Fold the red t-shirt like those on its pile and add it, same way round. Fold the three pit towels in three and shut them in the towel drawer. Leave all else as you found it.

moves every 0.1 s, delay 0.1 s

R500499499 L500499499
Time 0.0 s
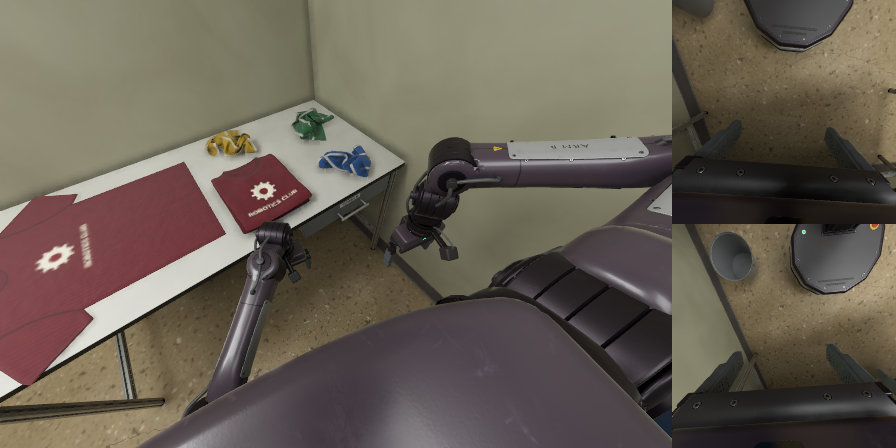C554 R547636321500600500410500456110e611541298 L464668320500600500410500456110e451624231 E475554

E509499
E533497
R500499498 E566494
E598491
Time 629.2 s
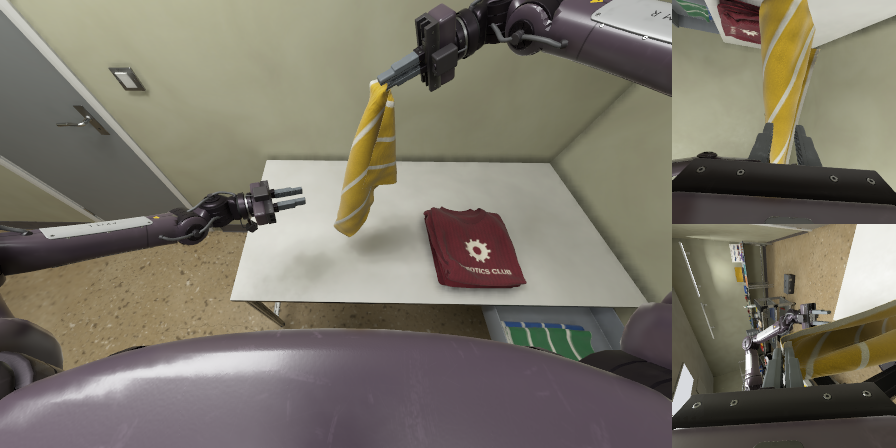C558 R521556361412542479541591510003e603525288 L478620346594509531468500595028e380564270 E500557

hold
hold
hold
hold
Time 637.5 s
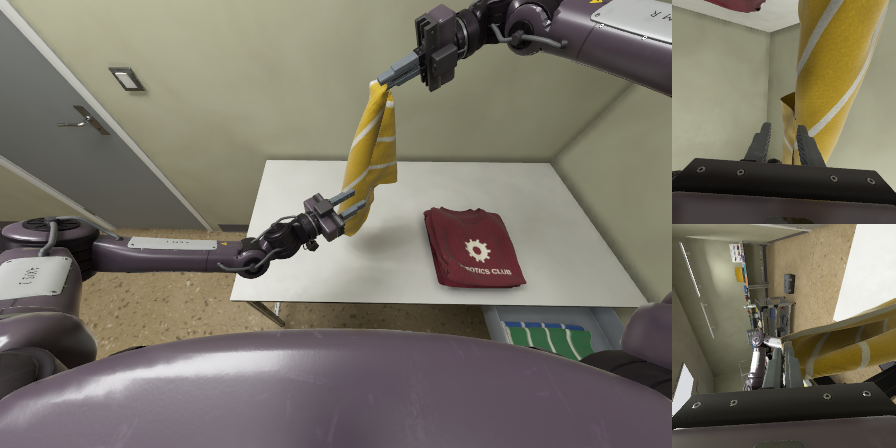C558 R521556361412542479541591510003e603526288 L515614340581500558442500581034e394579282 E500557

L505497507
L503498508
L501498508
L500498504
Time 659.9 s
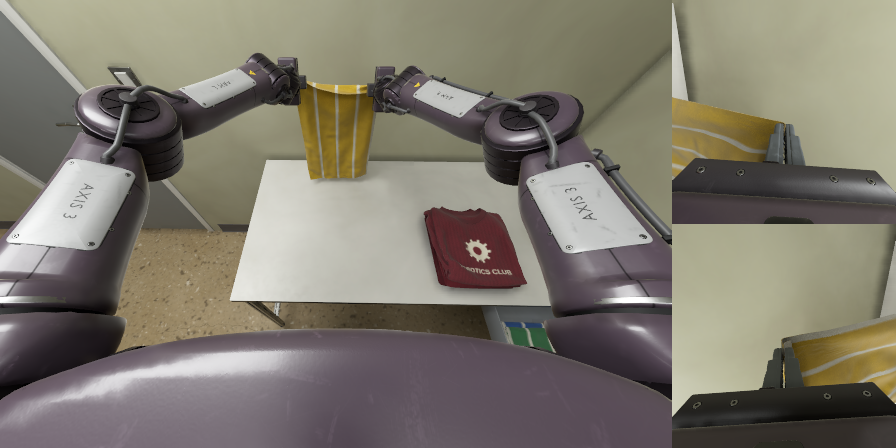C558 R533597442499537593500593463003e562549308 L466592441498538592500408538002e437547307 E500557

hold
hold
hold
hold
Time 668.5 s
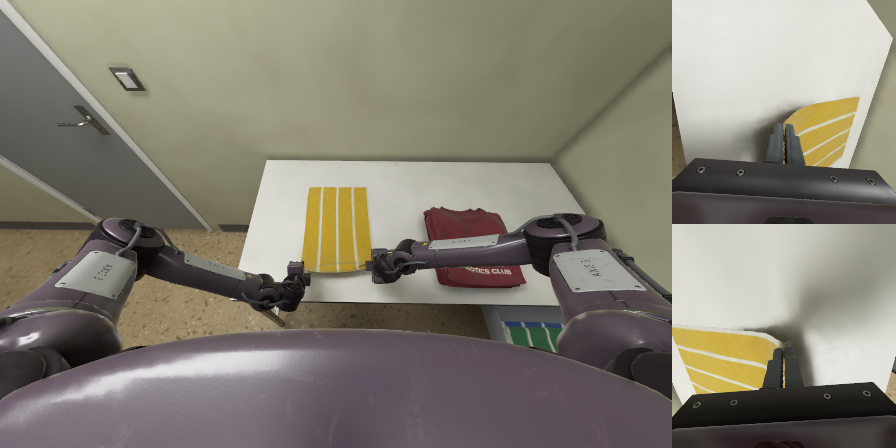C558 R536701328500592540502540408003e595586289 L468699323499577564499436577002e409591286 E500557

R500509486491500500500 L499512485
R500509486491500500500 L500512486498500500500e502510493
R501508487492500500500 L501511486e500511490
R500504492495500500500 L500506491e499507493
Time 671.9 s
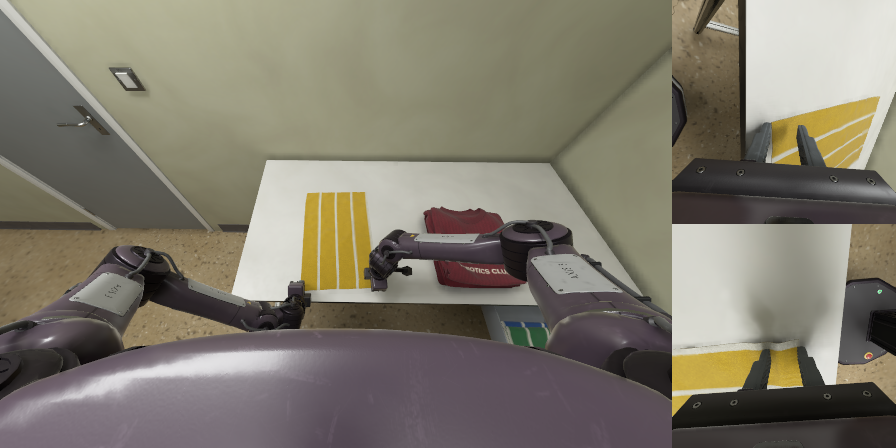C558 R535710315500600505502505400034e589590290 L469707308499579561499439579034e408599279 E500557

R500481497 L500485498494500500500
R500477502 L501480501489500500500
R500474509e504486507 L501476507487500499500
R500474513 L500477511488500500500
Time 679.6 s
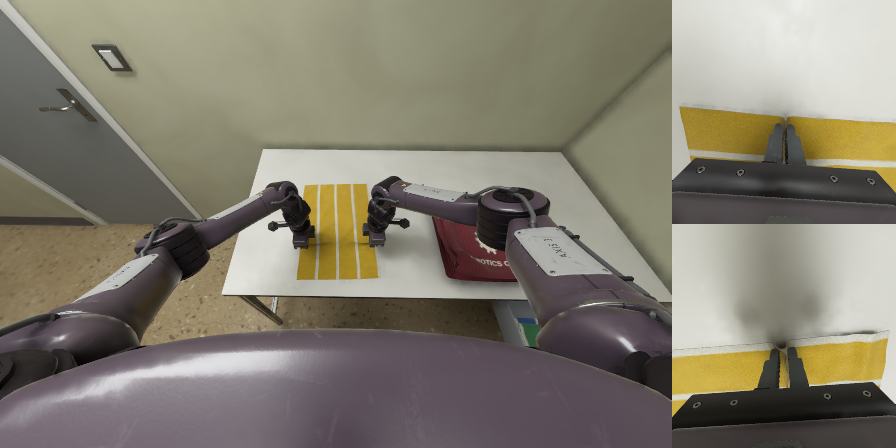C558 R534693347500600500502500400004e575582301 L471693345500600500499500600003e426596291 E500557

hold
hold
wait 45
R501491499502501500500 L499493498502499500500
R501481499505501500500 L499482498505499500500
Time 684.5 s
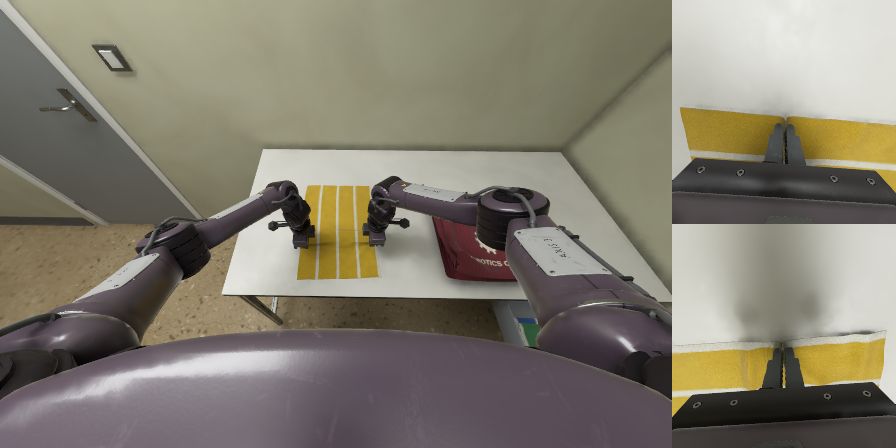C558 R534693347500600500502500400003e575582301 L471693345500600500499500600003e426596291 E500557

R501475501507500500500 L499475500508500499500
R501474501509500500500 L499474501509500500500
R500474503510501500500 L500474503510500500500
R500475504511500500500 L500475505511500500500
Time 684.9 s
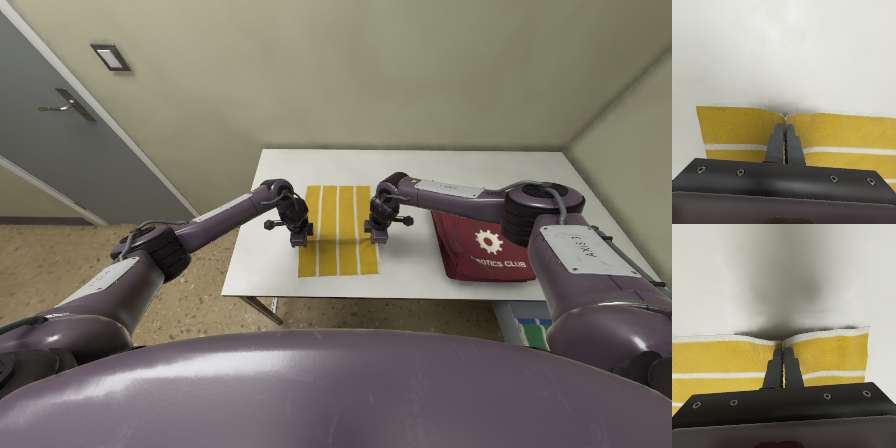C558 R534682348500599512501512401003e587575299 L470682345500599513498487599003e415594287 E500557

R500475505512500500500 L500475505511500500500
R500475504511500500500 L500475505511500500500
R500474504511500500500 L500475505512500500500
R500475504512500500500e512489496 L500474505512499500500
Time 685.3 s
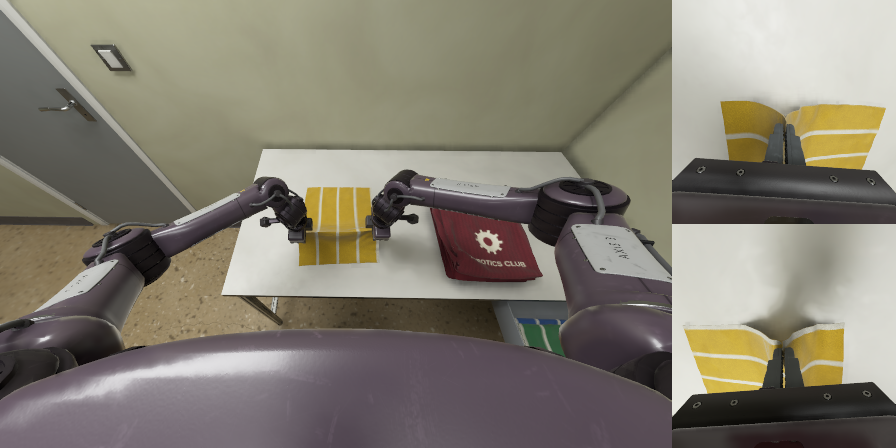C558 R534671350500596529501529404003e595571296 L470671347500596529498471596003e408592284 E500557

R500475504512500500500e511490496 L499474504511500500500
R500474505511500500500e510491496 L499474505511500500500
R500474505510500500500e509490497 L500475505510500500500
R500475505509500500500 L500475505509500501500
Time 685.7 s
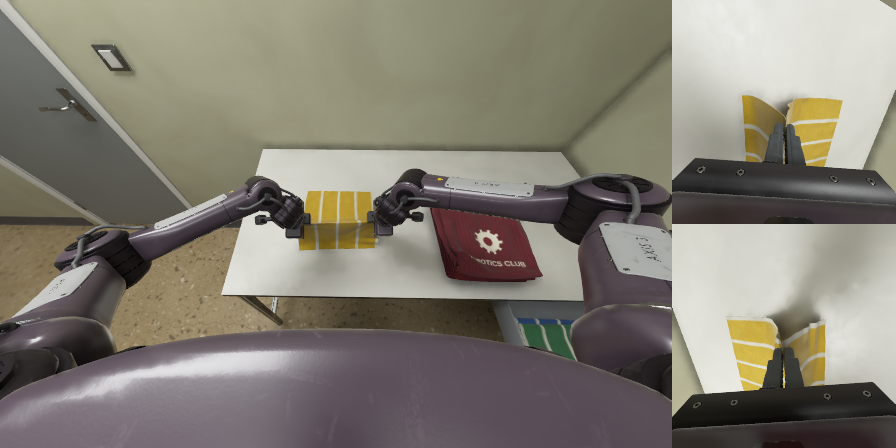C558 R534659353499589545501545411003e600566294 L470660350499589545498455589003e402589282 E500557

R500475504508500500500 L500475505508500501500
R500475504507500500500 L500474505508500500500
R501475504507500500500 L500474504508500500500
R500474504508500500500 L500474504507500500500
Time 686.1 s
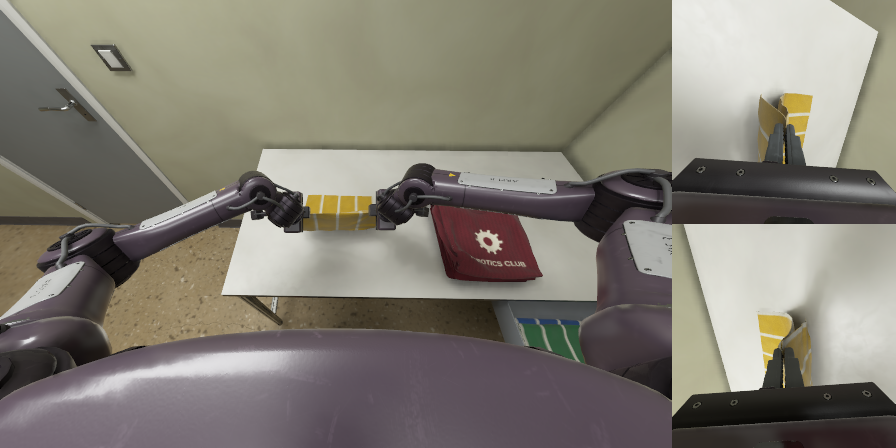C558 R534648355499583555501555417003e603563292 L470649353499583556498444583003e399587282 E500557

R500474504508500500500 L500475504507500500500
R500474505507500500500 L499475505507500500500e496491502
R500475505507500500500 L499474505508500500500
R500475504507500500500 L500474505508500500500
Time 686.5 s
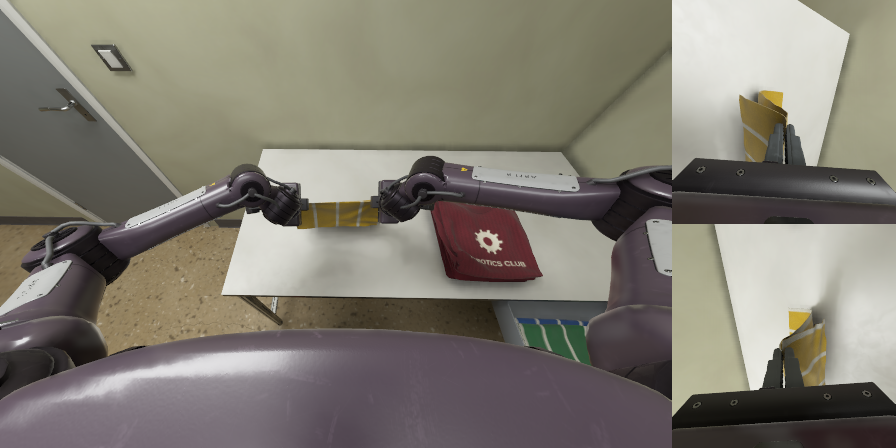C558 R534637357499576564501564424003e606560291 L470638355499576565498435576003e397584282 E500557

R500474504507500500500e502490499 L500474504507500500500
R500474504508500500500 L499473504507499501500
R500474503507501500500 L500474503507499501500
R500474502506501500500 L500474503507500500500
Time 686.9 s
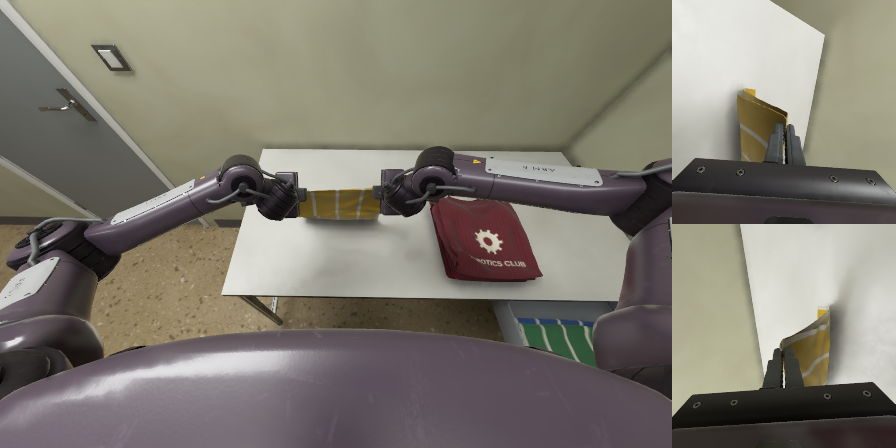C558 R534627359499570572501572430003e607556290 L470628357498570572498428570003e397582282 E500557

R500474502506500499500 L500474502506500500500
R500474501505500499500 L500474501505500500500
R500474501505500500500 L500474501505500500500e502494505
R500474501505500500500 L499473501505500500500e502493505
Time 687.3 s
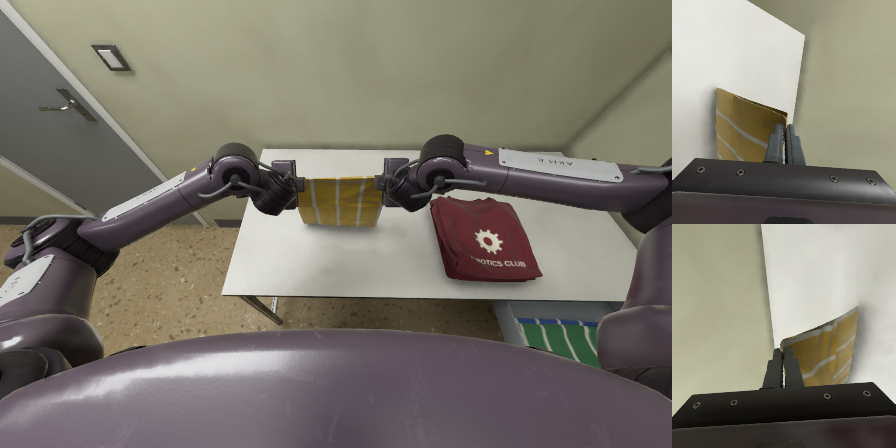C558 R534615361499563578501578437003e609553289 L470615359498562578498422562003e397580284 E500557

R500474500505500500500 L500473501505500500500e504495505
R500474501505500500500 L500474501505500501500e505496507
R500474501505500500500 L500474501505500501500
R500474500505500500500 L501473501505499500500
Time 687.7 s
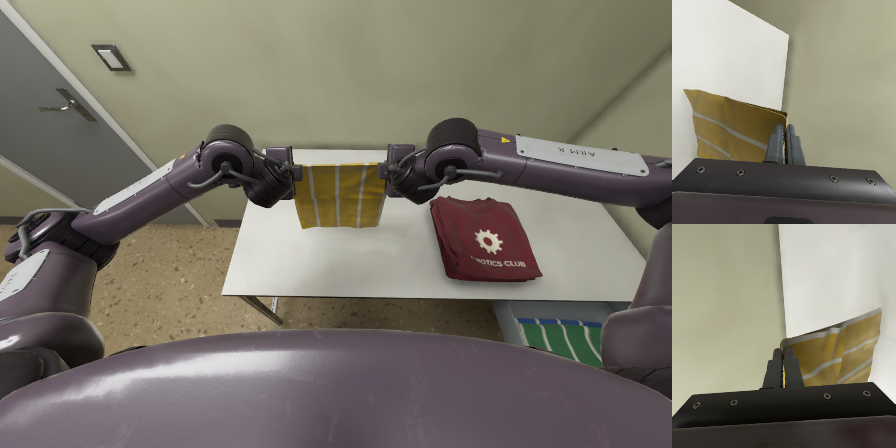C558 R534603362499557582501582443003e609550288 L470604360498556583499417556003e398578286 E500557

R500473501505501500500e498490500 L500473500505499500500e504489509
R500475501505501500500e499490501 L500475500505500500500e499478508
R499485499 L500485499e498482506
R500495498
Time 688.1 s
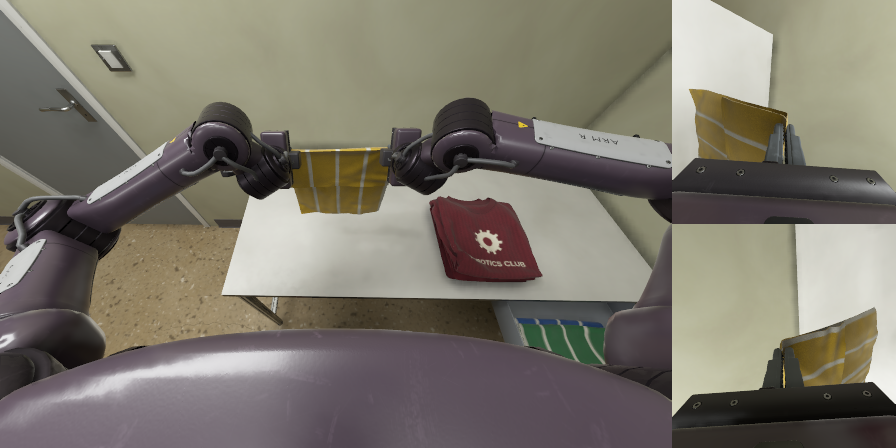C558 R534593362499551586500586449003e609547288 L470593361498550587499413550003e399572290 E500557

L500499499
hold
hold
hold
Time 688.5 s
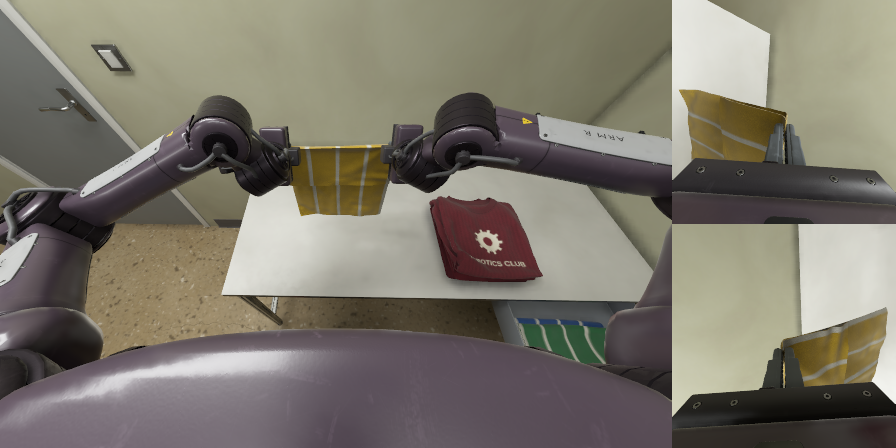C558 R534593362499551586500586449003e609547288 L470593361498550587499413550003e399572290 E500557

hold
R499499498 L500498497e499495501
R499499498 L500498496e498491502
hold
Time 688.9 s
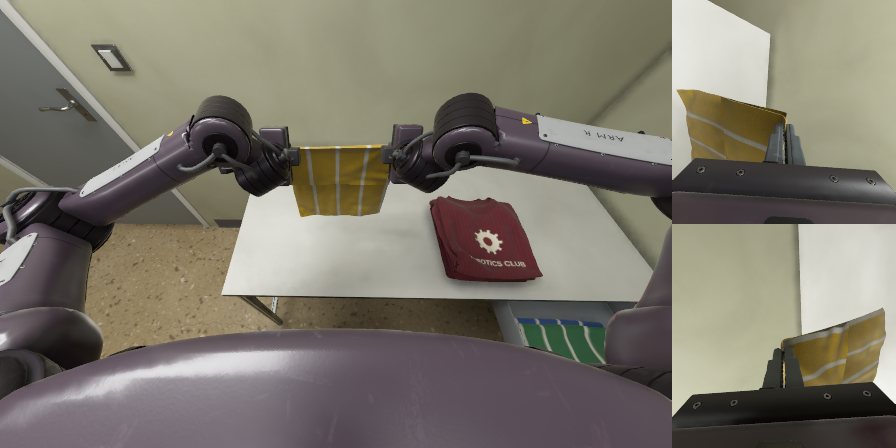C558 R534593362499551586500586449003e609547288 L470593361498550587499413550003e399571290 E500557

R500499498
hold
hold
hold
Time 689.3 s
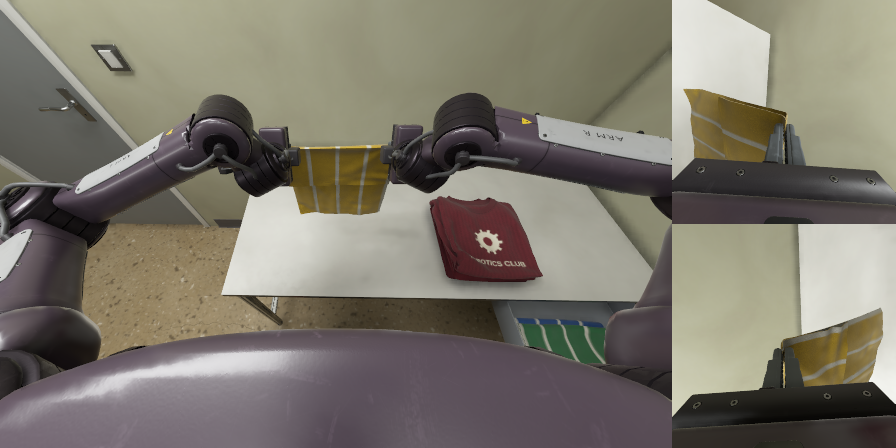C558 R534593362499551586500586449003e609547288 L470593361498550587499413550003e399569290 E500557

hold
hold
hold
hold
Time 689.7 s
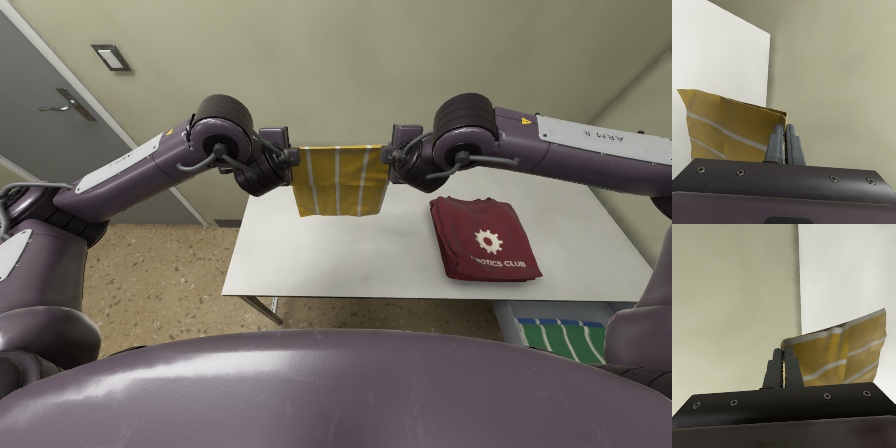C558 R534593362499551586500586449003e609547288 L470593361498550587499413550003e399569290 E500557

hold
hold
hold
hold
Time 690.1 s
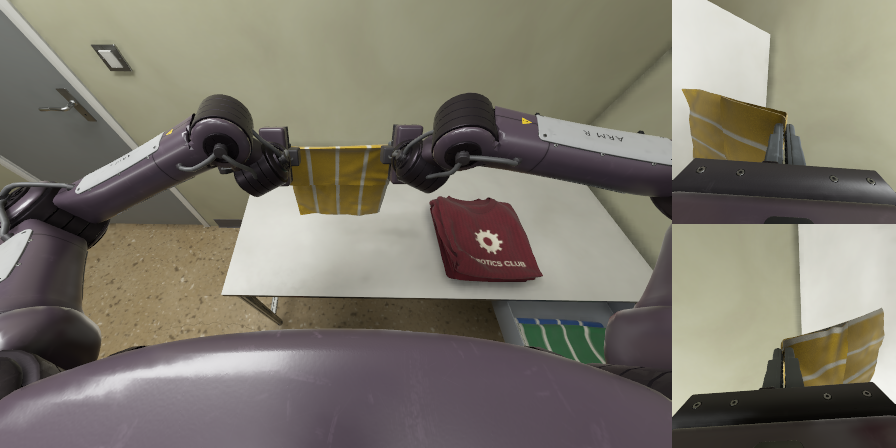C558 R534593362499551586500586449003e609547288 L470593361498550587499413550003e399569290 E500557

hold
B500498499
B498494497
B496487494
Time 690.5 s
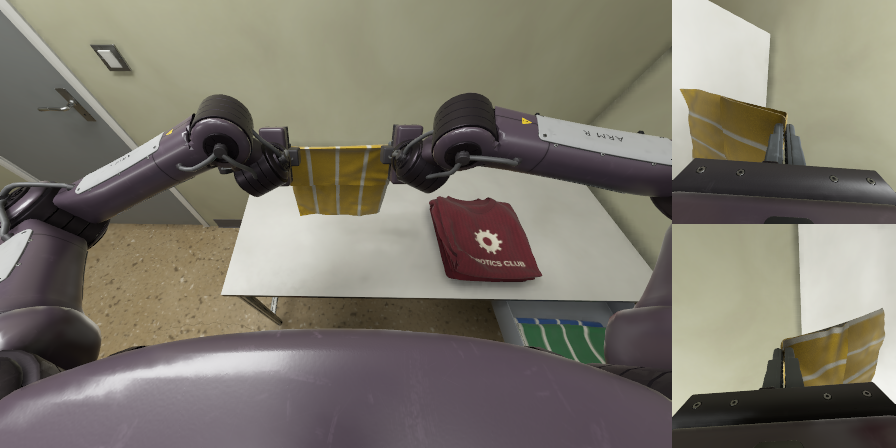C558 R535593362499551586500586449003e610547288 L470593360498550586498413550003e400569290 E500557

B494480491
B493473488
B491467485
B489461483
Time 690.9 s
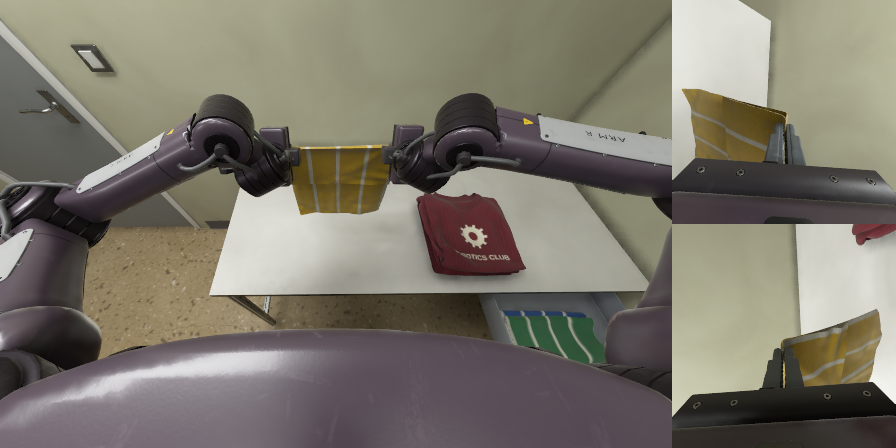C558 R535593362500551586500586449003e608547289 L470593360498550587499413550003e398569290 E500557

B488456480
B486452478
B485448476
B484444474
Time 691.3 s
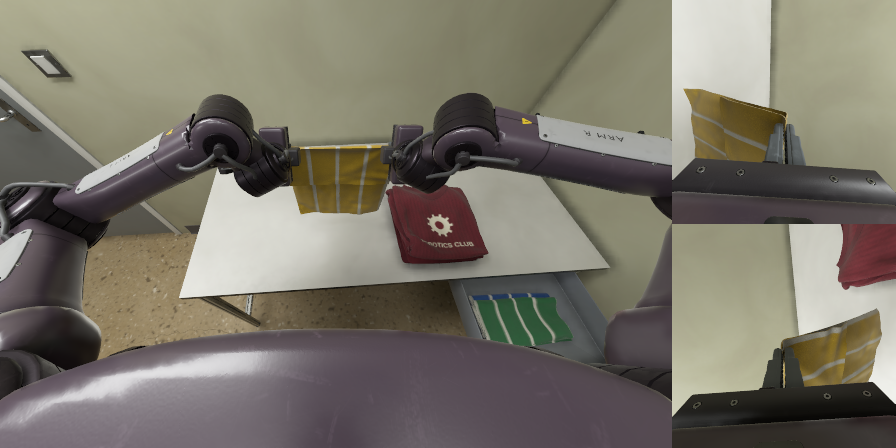C558 R535593362499551586500586449003e610547288 L470593360498550586498413550003e399569290 E500557

B483441473
B482439472
B481438472
B481437471
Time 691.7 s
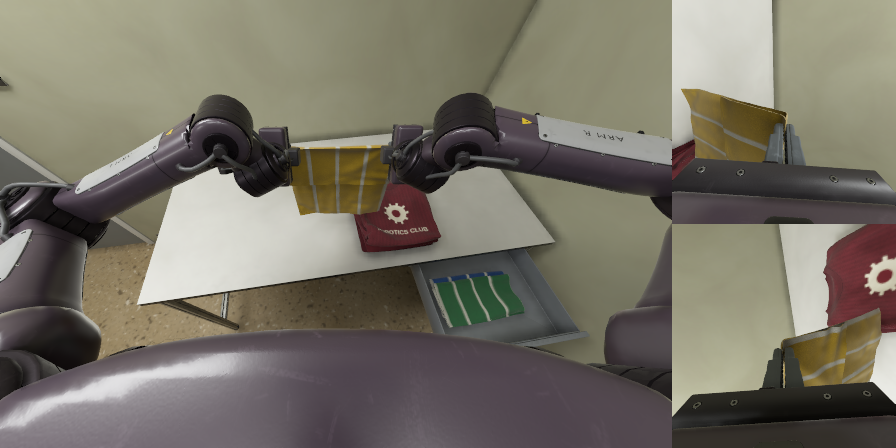C558 R534593362499551586500586449003e609547288 L470593360498550586499413550003e398569290 E500557

B482437471
B482438472
B482440473
B483442473
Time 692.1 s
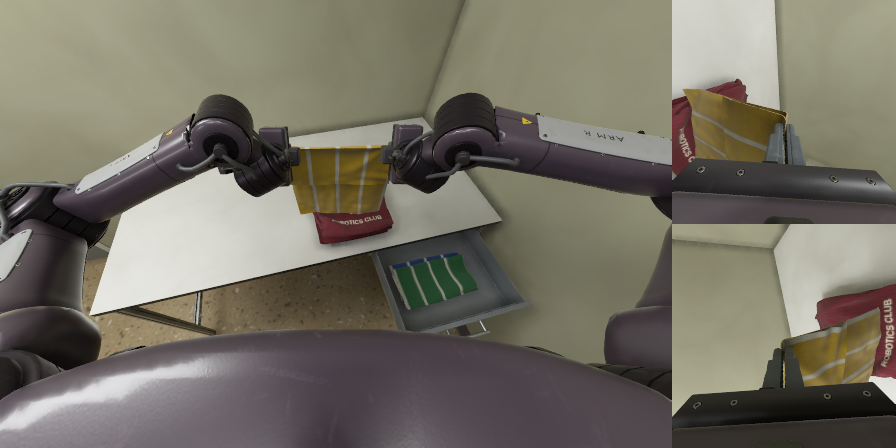C558 R534593362499551586500586449003e604547290 L470593360498550587499413550003e394569290 E500557

B484445474
B485449476
B487453479
B488458481
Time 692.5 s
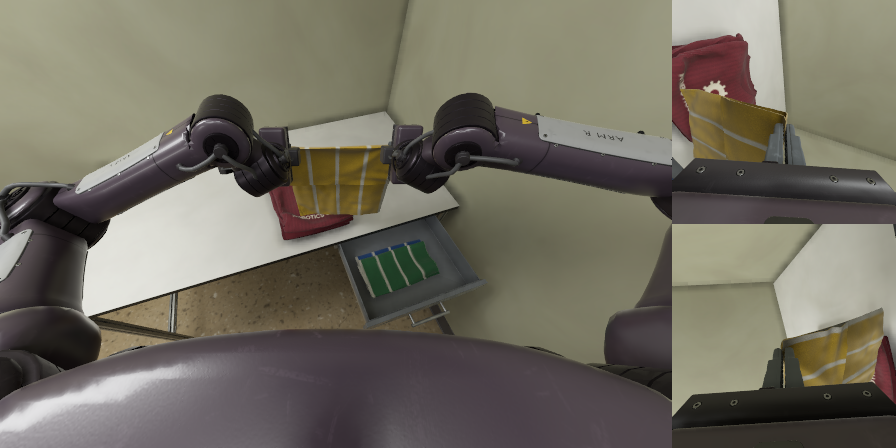C558 R534593362499551586500586449003e608547289 L469593361498550587499413550003e398569290 E500557

B489463483
B491469486
B494475489
B495482492
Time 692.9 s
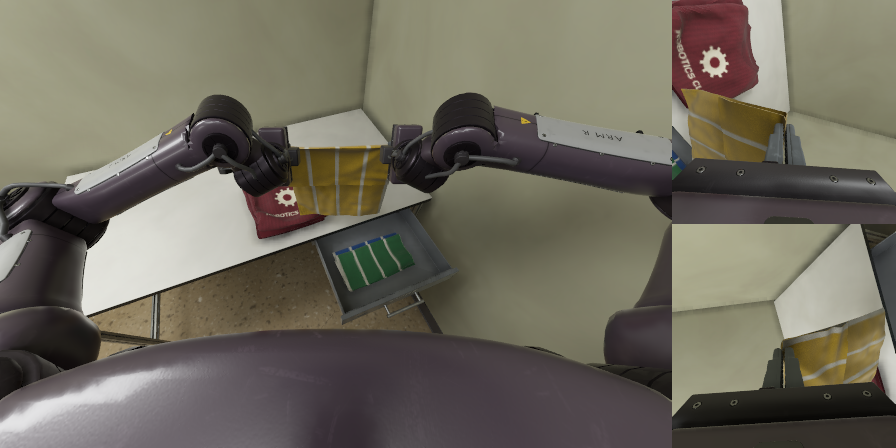C558 R534593362499551586500586449003e606547290 L469593361498550587499413550003e396569290 E500557

B497488494
hold
hold
hold
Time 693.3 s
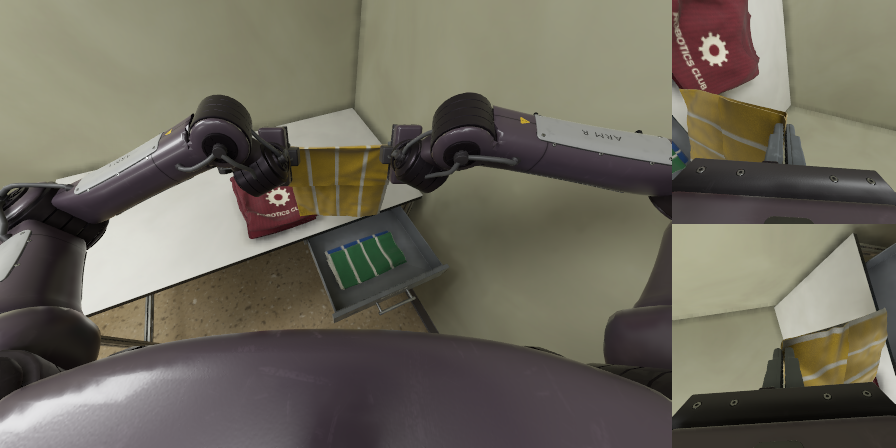C558 R534593362499551586500586449003e608547289 L469593361498550587499413550003e397569290 E500557

hold
hold
hold
hold
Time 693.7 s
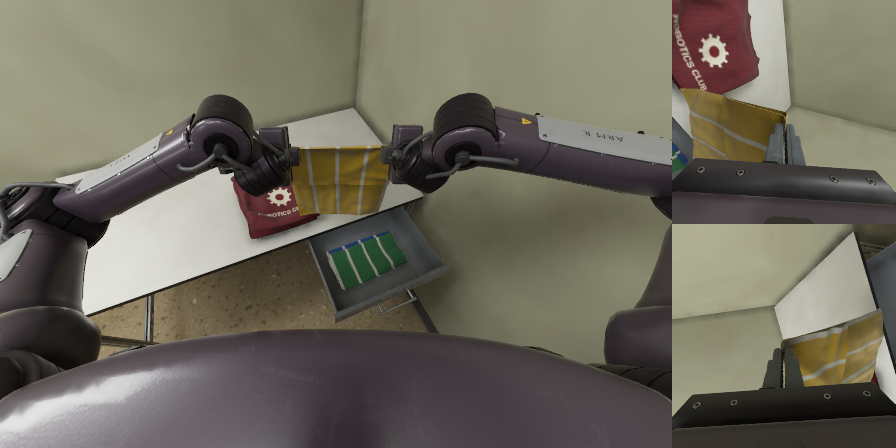C558 R534593362499551586500586449003e609547288 L470593361498550587499413550003e399569290 E500557

hold
hold
hold
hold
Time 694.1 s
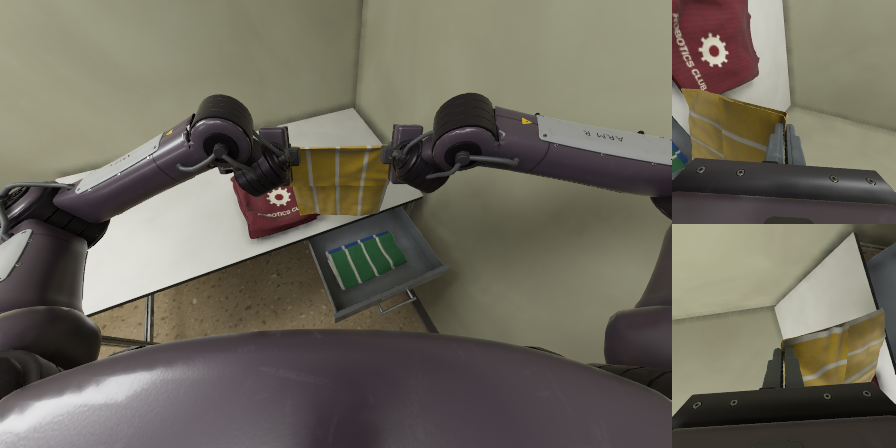C558 R534593362499551586500586449003e609547288 L470593361498550587499413550003e399569290 E500557

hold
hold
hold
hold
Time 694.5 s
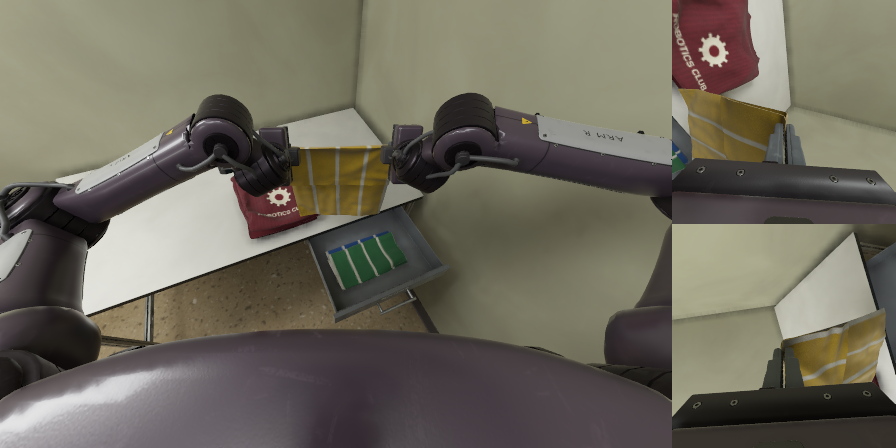C558 R534593362499551586500586449003e609547288 L470593361498550587499413550003e399569290 E500557

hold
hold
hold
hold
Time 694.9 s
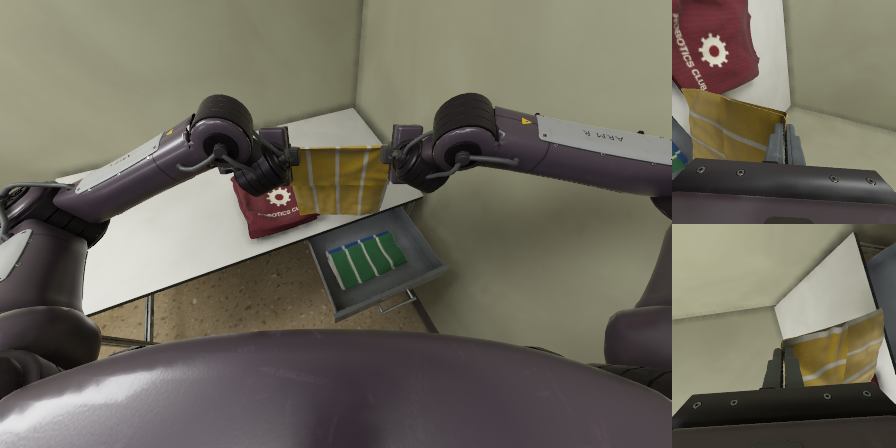C558 R534593362499551586500586449003e609547288 L470593361498550587499413550003e399569290 E500557

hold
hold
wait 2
R502502499500498500500 L506501494500498498500e502471509
R504504499499496500500 L509503489500496496500e507446516
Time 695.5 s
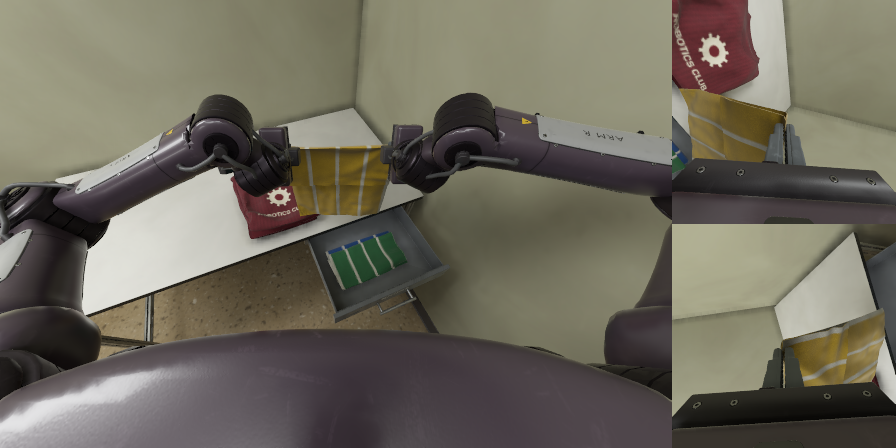C558 R535594362498551586501586449003e611547287 L471594360498550586497414550003e400565292 E500557

R507505498499495500500e513504484 L510504487500495495500e514440516
R507506498499494500500e515508483 L510506487500495494500e520445513
R507506499499494500500 L509505488500495494500e525449510
R505504499499494500500 L509505487500495494500e531455509
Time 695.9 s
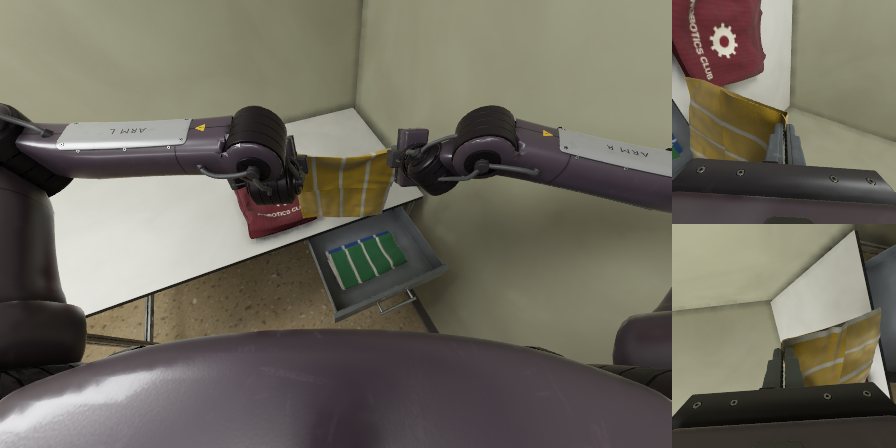C558 R537596363493552585505585448003e615548282 L474596356496550587487414549003e404545297 E500557

R505506499499494500500 L508506487499494494500e534461507
R505505499499494500500 L508506487499494494500e535466505
R506506499499494500500 L508506487500495495500e535472503
R506505499500494500500 L509506487500495495500e535477502
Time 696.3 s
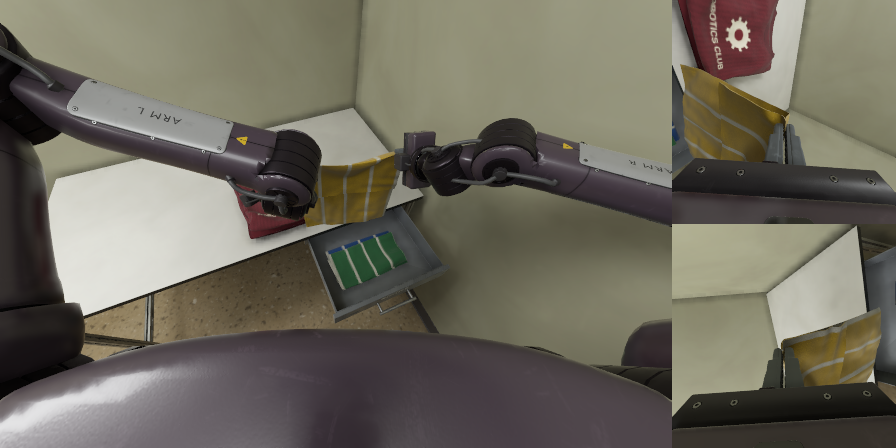C558 R540599363485554583510584447003e620550275 L478598351494550586476415548003e419527300 E500557

R506506499500495500500 L509506488500495494500e535480500
R505506499499495500500 L509506488500494494500e534483499
R505506500499494500500 L508506487500494494500e532487498
R505505499499494500500 L508505487500495494500e530489496
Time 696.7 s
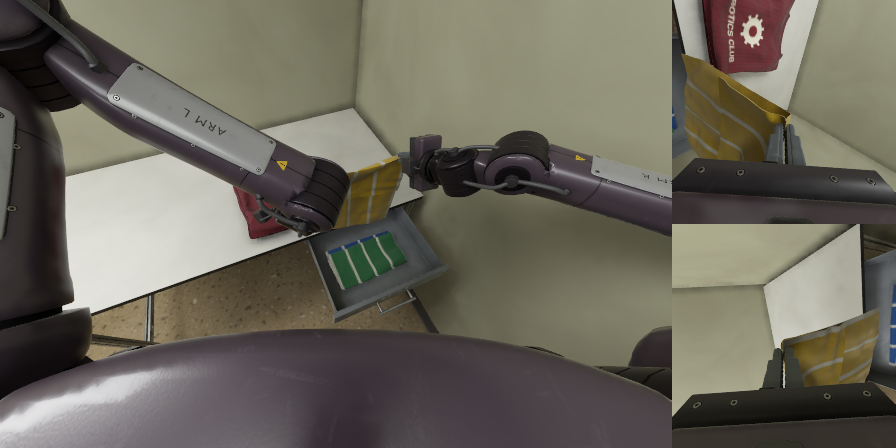C558 R543602363477555580515584447003e624551267 L483602346491551586463418544003e438516300 E500557

R505505499499494499500 L508506487500495494500e529491496
R505505499499494499500 L508506487500495494500e529493495
R505506499499494500500 L508506488500495494500e527495495
R505506499499495500500 L509506487500495494500e525497495
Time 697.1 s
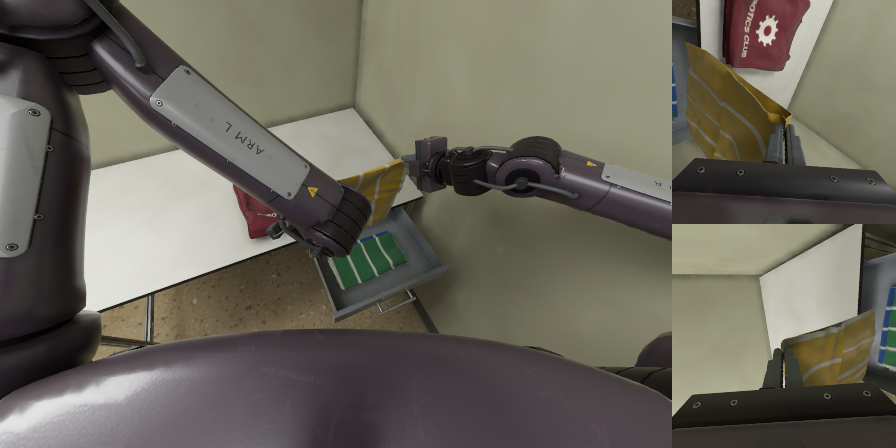C558 R546605364470556577520583447003e626552263 L487605341489551585453422541003e452512298 E500557

R506506497499496500500 L509507487499496495500e524497494
R507507494498496500500 L509508487498497496500e523495492
R509509490498498499500 L509509486498499497500e520496492
R509511487498499498500 L509511486497501498500e510503499
